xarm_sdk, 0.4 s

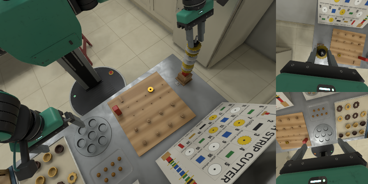R 603 -92 1047, 0 0 -100, 0 -100 0, 110. L 583 455 1036, 35 -1 -94, -4 -100 0, 36. Camera 816 95 1457, -42 15 -90, 57 81 -13
right.set_servo_cartesian([603.1, -92.1, 1046.9, 179.9, 0.1, 0.0])
right.set_gripper_position(850)
left.set_servo_cartesian([583.1, 455.1, 1035.7, -179.8, -20.3, -2.5])
left.set_gripper_position(282)

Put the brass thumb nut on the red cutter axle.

right.set_servo_cartesian([603.1, -92.0, 1046.9, 179.9, 0.2, 0.0])
left.set_servo_cartesian([571.4, 448.8, 1064.9, -179.7, -19.9, -2.0])
